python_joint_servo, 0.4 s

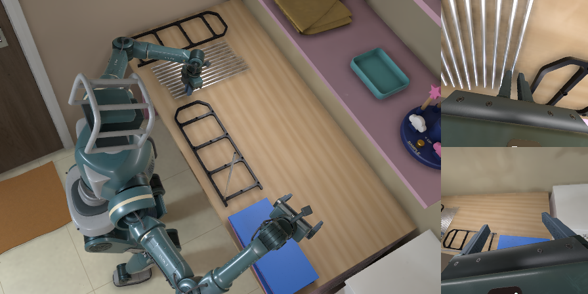R joints 111 75 -69 87 -76 77 -9, 513 -413 446, 74 36 -57, 44 -90 0, 110. L joints 52 67 -57 96 -99 96 36, 409 389 27, -17 -3 -99, 18 -98 0, 13. Torso joints 309. Base. Camera 8 -785 1728, 23 44 -87, 94 -32 8
right.servo_j([1.935, 1.314, -1.201, 1.520, -1.327, 1.344, -0.157])
right.gripper.move(0.110)
left.servo_j([0.901, 1.167, -1.003, 1.681, -1.719, 1.673, 0.632])
left.gripper.move(0.013)
torso.move(0.309)
base.move(0.000, 0.000, 0.000)

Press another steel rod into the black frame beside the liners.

left.servo_j([0.876, 1.164, -1.014, 1.659, -1.734, 1.636, 0.611])
